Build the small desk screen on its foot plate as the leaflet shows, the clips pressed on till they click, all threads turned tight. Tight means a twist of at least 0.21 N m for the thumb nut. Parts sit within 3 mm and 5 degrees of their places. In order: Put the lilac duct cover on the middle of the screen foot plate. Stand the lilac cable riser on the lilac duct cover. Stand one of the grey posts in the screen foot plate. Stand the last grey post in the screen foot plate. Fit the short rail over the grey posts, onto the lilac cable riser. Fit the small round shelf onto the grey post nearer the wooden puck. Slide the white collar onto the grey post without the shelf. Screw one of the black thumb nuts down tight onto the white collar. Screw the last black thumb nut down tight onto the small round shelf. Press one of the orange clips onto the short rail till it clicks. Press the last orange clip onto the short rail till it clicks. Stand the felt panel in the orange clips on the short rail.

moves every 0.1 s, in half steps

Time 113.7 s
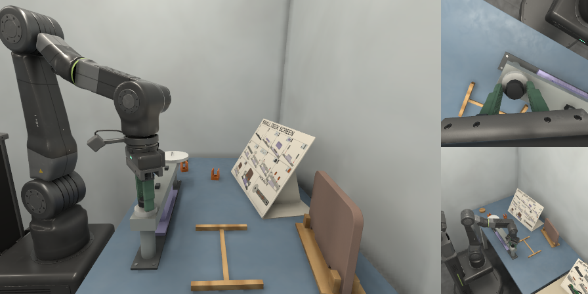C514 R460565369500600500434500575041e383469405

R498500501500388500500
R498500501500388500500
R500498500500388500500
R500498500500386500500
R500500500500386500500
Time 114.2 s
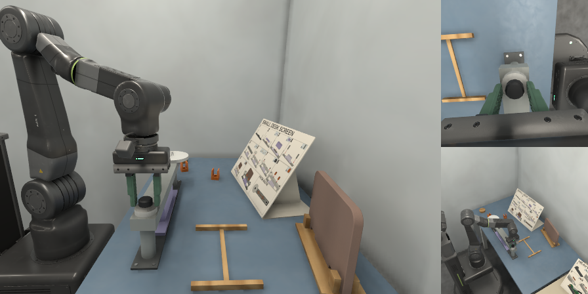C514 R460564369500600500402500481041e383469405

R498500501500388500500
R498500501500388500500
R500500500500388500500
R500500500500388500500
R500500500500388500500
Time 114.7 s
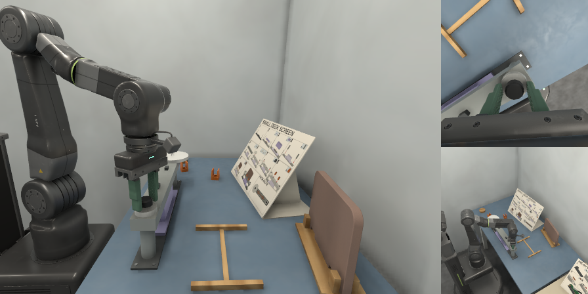C514 R460565369500600500467500406041e383469405

R498500501500388500500
R500500500500388500500
R500498500500388500500
R501498502500388500500
R499500503500388500500
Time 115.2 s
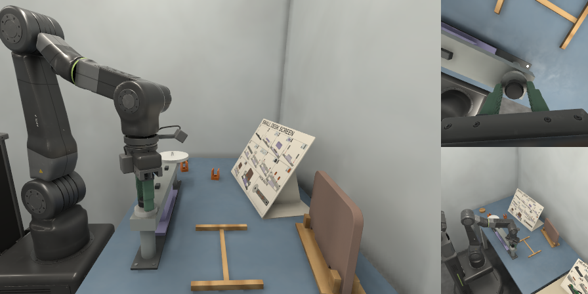C514 R460565369500600501564501423041e383469405

R498500501499386498500
R500500500499386498500
R500498500500388500500
R500500500500388500500
R500500500500388500500
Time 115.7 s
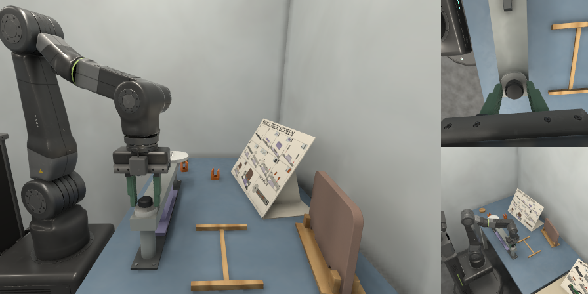C514 R460565369500600500598500518041e383469405

R498500501500388500500
R500500500500388500500
R500500500500396500485
R500498500500434500500
hold
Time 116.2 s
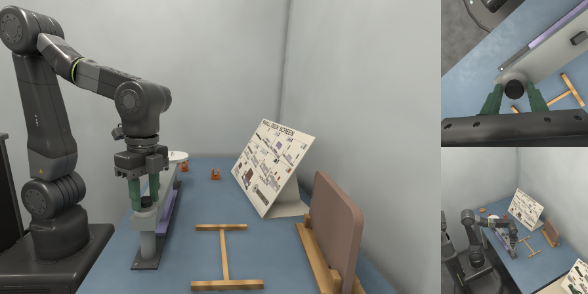C514 R460565369499600500547500588033e384469405

R498500501500496500500
hold
hold
R498500501500546500494
R498500501500594500500
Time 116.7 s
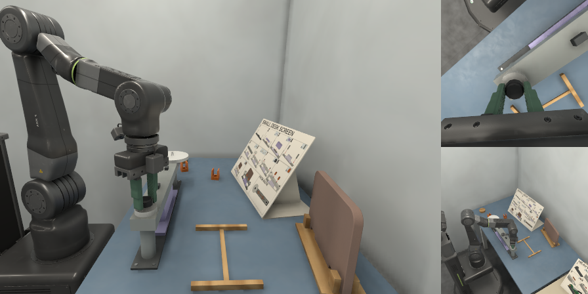C514 R460565369500600500556500583031e383469405

R498500501500612500500
R498500501500612500500
R498500501500612500500
R498500501500612500500
R500500500498612501500
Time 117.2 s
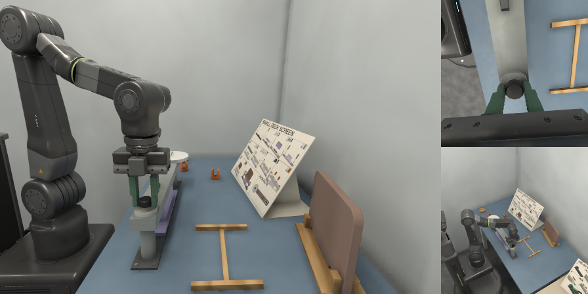C514 R460565368500600501600500493031e383469405

R501500502498612501500
R501500502500612500500
R501500502500612500500
R500500500500614500500
R500500500500614500500
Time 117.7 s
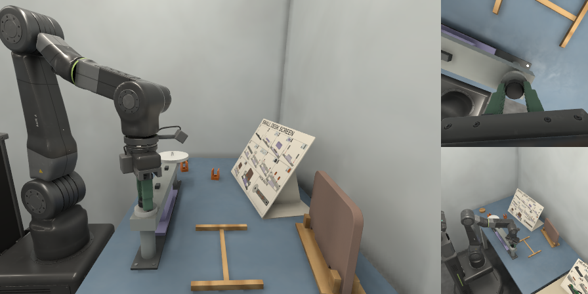C514 R460565369500600500544500410031e383469405

R500500500500612500500
R500500500500612500500
R500500500500612500500
R500500500498612501500
R500500500498612501500
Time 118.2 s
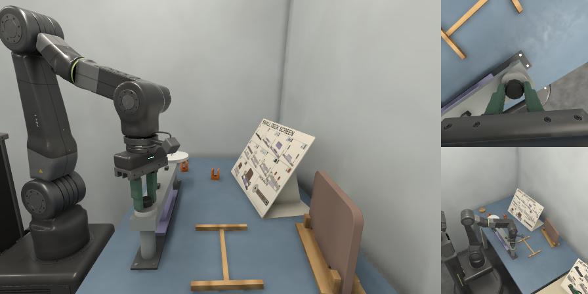C514 R460565369500600500445500416031e383469405

R500500500500614500500
R500500500500614500500
R500500500500612500500
R500500500500612500500
R500500500500612500500
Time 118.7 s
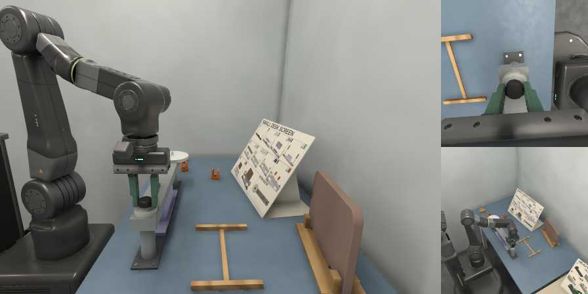C514 R460565369500600500400500505031e383469405

R500500500500612500500
R500500500500612500500
R500500500500614500500
R500500500500614500500
R500500500500612500500
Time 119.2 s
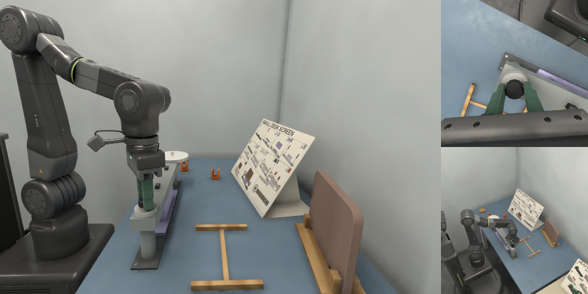C514 R460565369500600500455500589031e383469405

R498500501500604500510
R498500501500566500500
R498500501500524500500
R498500501500504500500
hold
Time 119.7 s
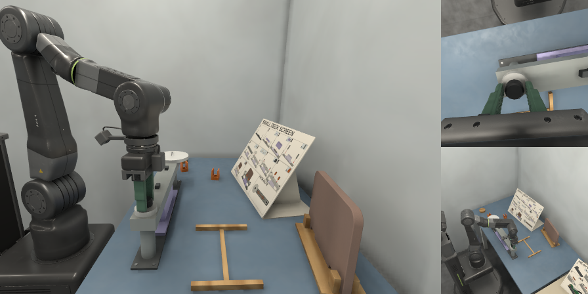C514 R460565369500600500503500600041e383469405

hold
hold
hold
R500500500500454500500
R500500500500408500500
R500500500500388500500
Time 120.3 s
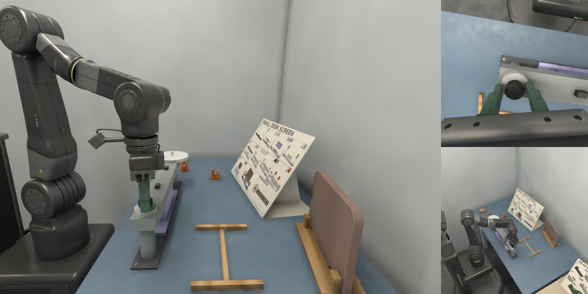C514 R460565369500600500461500592041e383469405

R500498500500388500500
R500498500500388500500
R500500500500388500500
R499500503500388500500
R499500503500388500500
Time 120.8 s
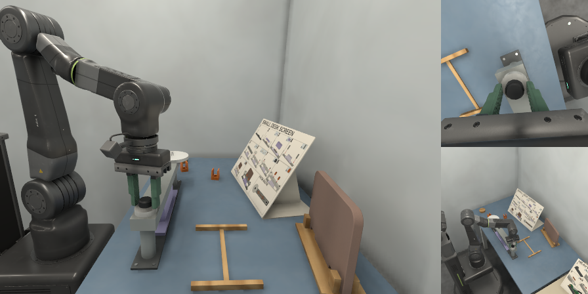C514 R460565369500600500401500513041e383469405

R498500501500386500500
R500500500500386500500
R500500500500388500500
R500498500500388500500
R500498500498388501500
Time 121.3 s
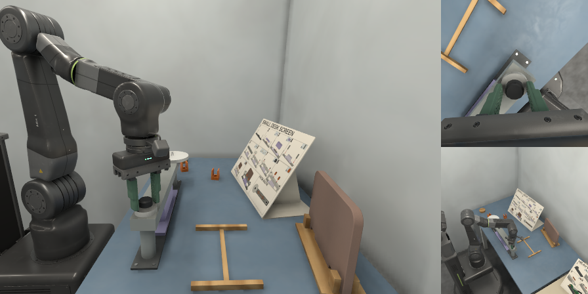C514 R460565369500600500439500420041e383469405

R500500500498388501500
R498500501500388500500
R498500501500388500500
R500500500500388500500
R500500500500388500500
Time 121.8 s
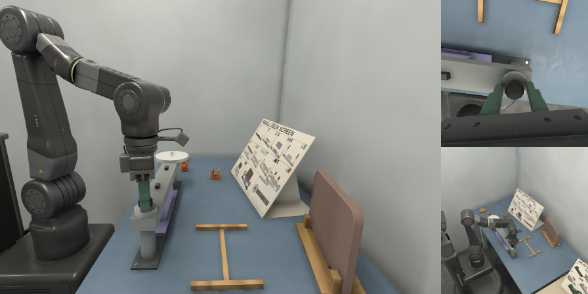C514 R460565369500600500528500404041e383469405

R500498500500388500500
R498498501500388500500
R501500502500386500500
R500500500500386500500
R500500500500388500500
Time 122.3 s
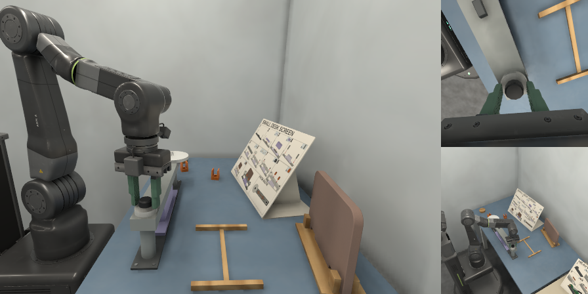C514 R460565369500600500597500477041e384469405

R498500501500388500500
R499500503500388500500
R500498500500388500500
R500498500500388500500
R500500500500396500485
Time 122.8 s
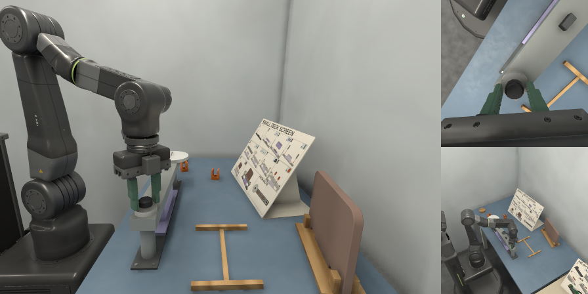C514 R460565369499600500562500578041e384469405

R498500501500434500500
R500500500500476500500
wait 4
R498500501500500500496
hold
hold
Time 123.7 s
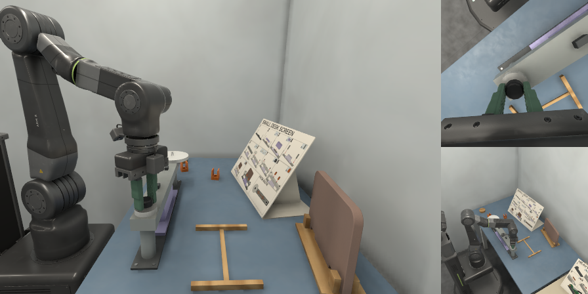C514 R460565369499600500546500589029e384469405

R498500501499550498500
R498500501499600498500
R498500501500618500500
R498500501501620502500
R498500501500622500500
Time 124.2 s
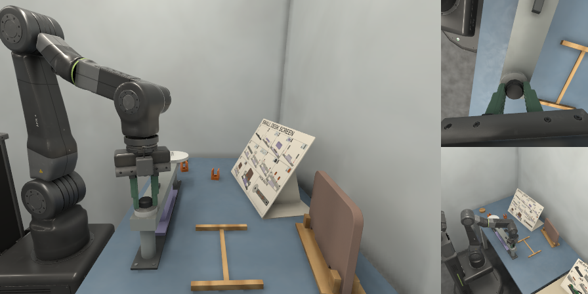C514 R460565369500600500596500529029e383469405

R498500501500622500500
R500500500500620500500
R501500502500620500500
R501500502500622500500
R501500502500622500500
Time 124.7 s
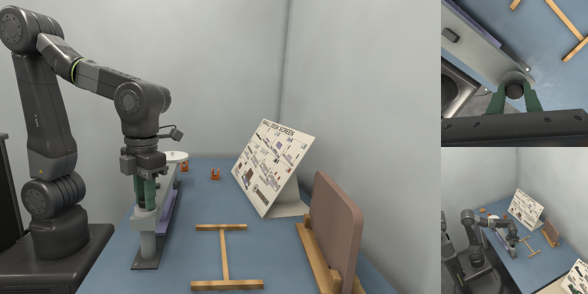C514 R460565369500600500568500426029e383469405

R500500500500620500500
R500500500500620500500
R500500500500622500500
R500500500500622500500
R500500500500622500500
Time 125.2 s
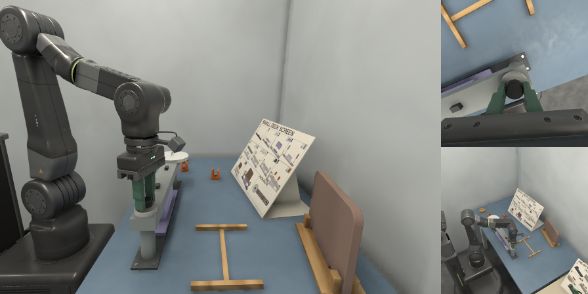C514 R460565369500600500463500407029e383469405

R500500500500622500500
R500500500500620500500
R500500500500620500500
R500500500500622500500
R500500500500622500500
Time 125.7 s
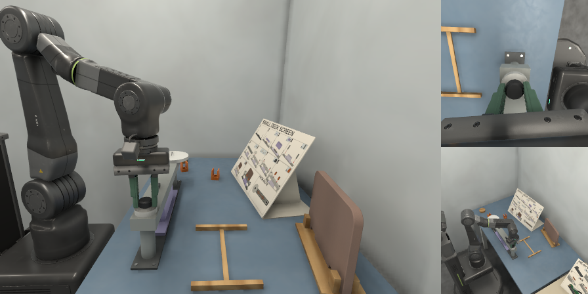C514 R460565369500600500400500493029e384469405

R500500500500622500500
R500500500500620500500
R500500500498620501500
R500500500498622501500
R500500500500622500500
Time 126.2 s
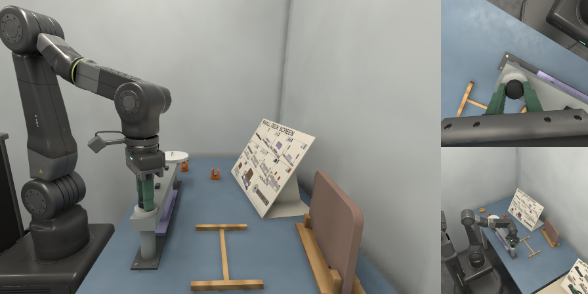C514 R460565369500600500441500581029e384469405

R500500500500614500512
R498500501500572500500
hold
hold
R500500500500500500500
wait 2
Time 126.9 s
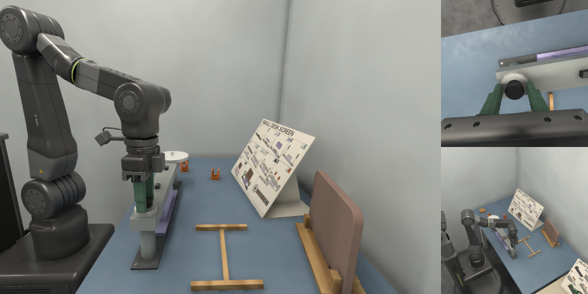C514 R460565369500600500503500600041e384469405

R500498500500452500500
R500498500500404500500
R500500500500386500500
R499500503500386500500
R499500503500386500500
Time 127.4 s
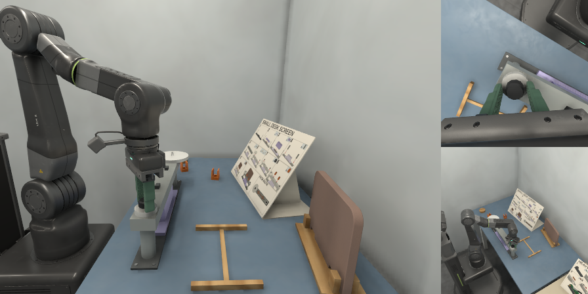C514 R460565369500600500433500574041e384469405

R500500500500386500500
R500500500500386500500
R500500500500384500500
R498498501500384500500
R498498501500386500500
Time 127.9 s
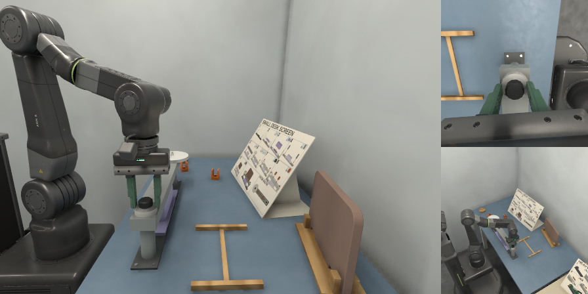C514 R460565369500600500403500477041e383469405

R500500500500386500500
R500500500500384500500
R500500500501384502500
R498500501500386500500
R500500500500386500500
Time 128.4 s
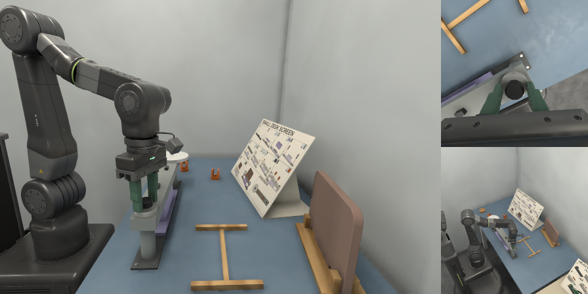C514 R460565369500600500473500404041e384469405

R498498501500394500481
R500500500500432500500
R500500500500474500500
hold
hold
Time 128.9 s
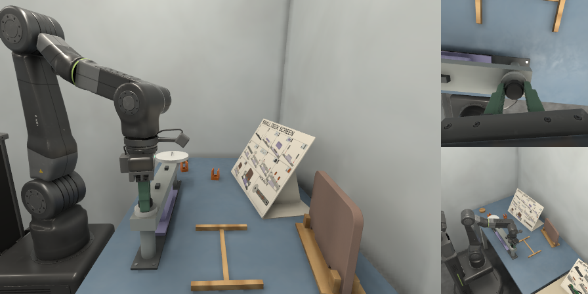C514 R460565369500600500524500403031e384469405

hold
hold
hold
R500500500500544500500
R500500500500590500500
R500500500500608500500
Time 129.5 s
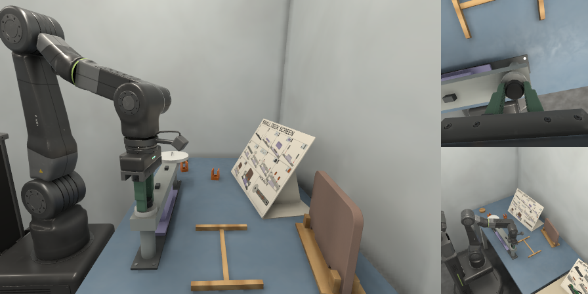C514 R460565369500600500482500402030e384469405

R500500500498608501500
R500500500498608501500
R500500500500608500500
R500500500500608500500
R500500500500608500500
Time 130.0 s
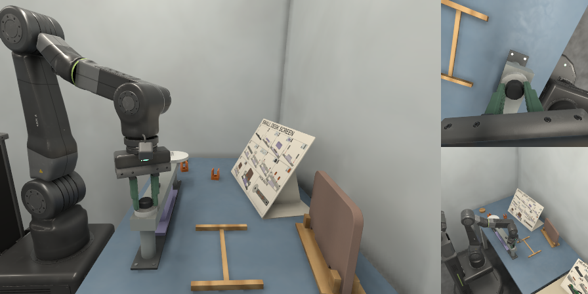C514 R460565369500600500408500462030e384469405

R500500500498608501500
R500500500498608501500
R500500500500608500500
R500500500500602500500
R500500500500566500500
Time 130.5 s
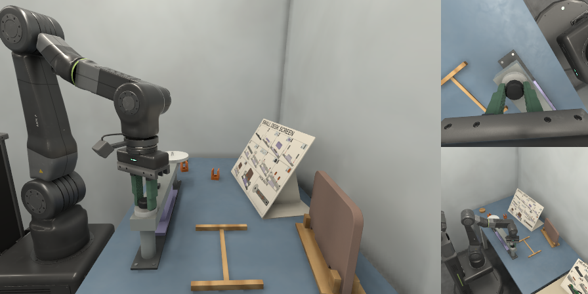C514 R460565368500600500415500552029e384469405

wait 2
R501500502500502500500
R501500502500502500490
R501500502500506500500
R501500502500522500500
R501500502500538500500
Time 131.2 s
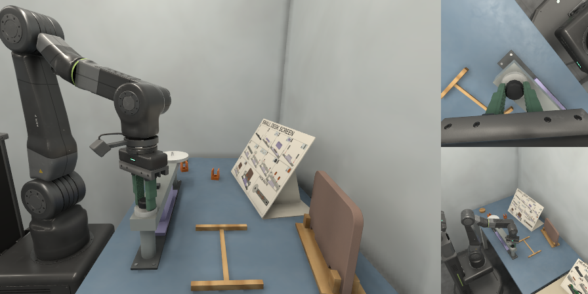C514 R460565368500600500418500558029e384469405

R501500502500532500500
hold
hold
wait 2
R500500500500504500517
hold
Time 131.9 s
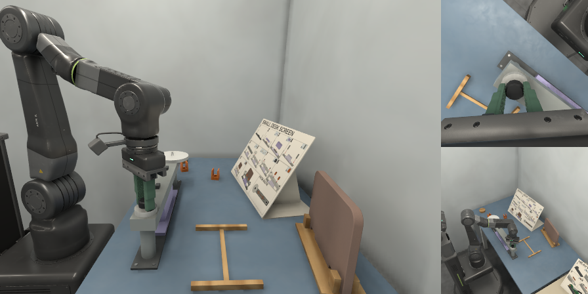C514 R460565369500600500428500570029e384469405

hold
hold
hold
hold
hold
hold
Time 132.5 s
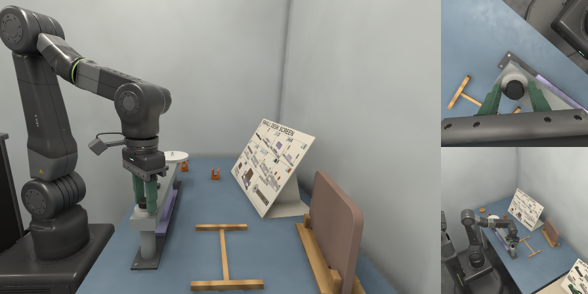C514 R460566368500600500429500571046e384469405

R499496503
R499486503e498488501
R500474500e500474500
R500464500e502462499
R500454500e498458501
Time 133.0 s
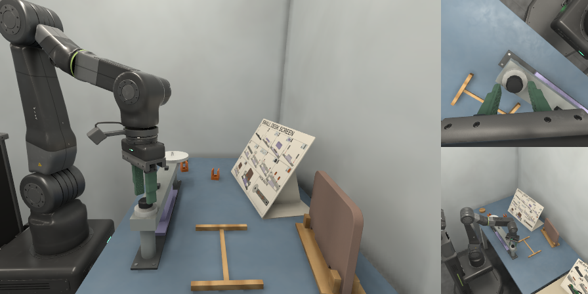C514 R460559369500600500429500571046e383465405

R500446500e496458500
R500452500e496458502
R498458501e500458500
R498460501e500458500
R500458500e500458500
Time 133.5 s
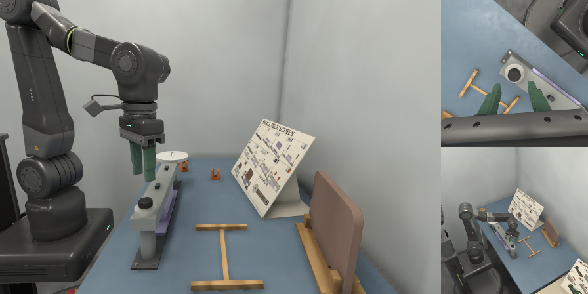C514 R460547369500600500429500571046e383453405

R500458500e500458500
R500460500e500458500
R498460501e500458500
R499458503e500458500
R501458502e500458500
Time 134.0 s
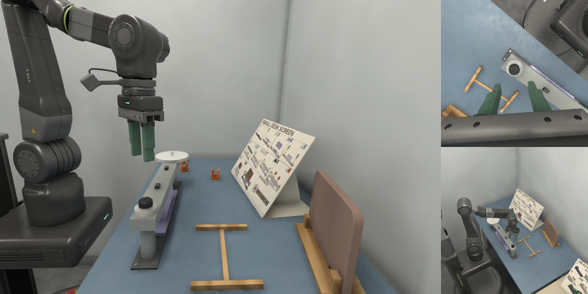C514 R460535369500600500429500571046e383442405

R500458500e500458500
R500458500e500458500
R500462500e502458499
R500474500e506460499
R498488501e504476498
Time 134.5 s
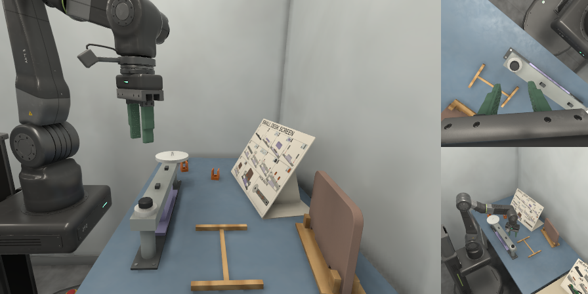C514 R460526368500600500429500571046e384431405

hold
hold
hold
hold
R500498500
B500504500
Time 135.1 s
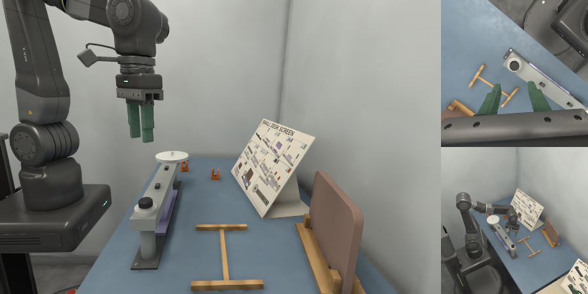C514 R460526369500600500429500571046e384430405

B500513500
B500526500
B500538500
B500548500
B499555501
